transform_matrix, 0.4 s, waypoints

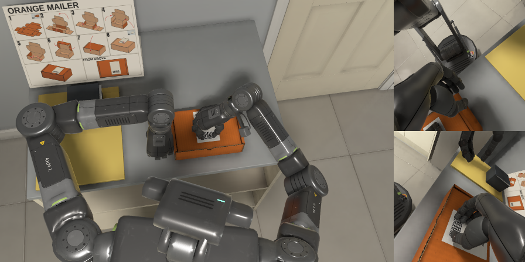R 442 -29 887, -6 -1 -100, -19 98 1, 23, tips 13 28 124, 21 66 126, 4 65 124, -12 68 122, -27 70 109. L 368 136 961, 45 15 -88, 88 9 46, 18, tips 15 -30 124, 21 -64 125, 4 -64 125, -13 -64 122, -27 -66 109. Base. Camera -80 -13 2048, 42 2 -91, 10 -100 2
right matrix: -0.980 -0.188 -0.061 0.442 -0.188 0.982 -0.005 -0.029 0.061 0.006 -0.998 0.887; gripper: 0.023; thumb: 0.013 0.028 0.124; index: 0.021 0.066 0.126; middle: 0.004 0.065 0.124; ring: -0.012 0.068 0.122; little: -0.027 0.070 0.109
left matrix: -0.152 0.881 0.447 0.368 0.984 0.093 0.151 0.136 0.091 0.463 -0.882 0.961; gripper: 0.018; thumb: 0.015 -0.030 0.124; index: 0.021 -0.064 0.125; middle: 0.004 -0.064 0.125; ring: -0.013 -0.064 0.122; little: -0.027 -0.066 0.109
base: 0.000 0.000 0.000

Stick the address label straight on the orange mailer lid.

right matrix: -0.980 -0.189 -0.069 0.437 -0.188 0.982 -0.014 -0.031 0.071 -0.001 -0.997 0.878; gripper: 0.029; thumb: 0.018 0.024 0.125; index: 0.021 0.067 0.126; middle: 0.003 0.070 0.126; little: -0.028 0.070 0.109
left matrix: -0.153 0.881 0.448 0.369 0.984 0.094 0.151 0.137 0.091 0.464 -0.881 0.960; gripper: 0.019
